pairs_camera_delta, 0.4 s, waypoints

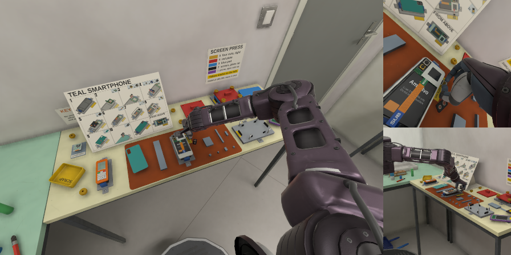R -19 33 720, 1 68 73, -36 -68 64, 4, tips 14 25 91, 16 46 92, 6 37 53, -8 36 47, -18 35 43. Base. Head -20 49. Camera 582, 0 -66 -75

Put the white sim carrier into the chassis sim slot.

position x=-2 y=+0 z=-1 grip=-4 thumb thumb_x=+1 thumb_y=+5 thumb_z=-2 index index_x=+1 index_y=-4 index_z=-2 middle middle_x=+0 middle_y=+0 middle_z=+0 ring ring_x=+0 ring_y=-1 ring_z=+0 little little_x=+0 little_y=+0 little_z=+0 | base forward=+0 left=+0 turn_left=+0.0
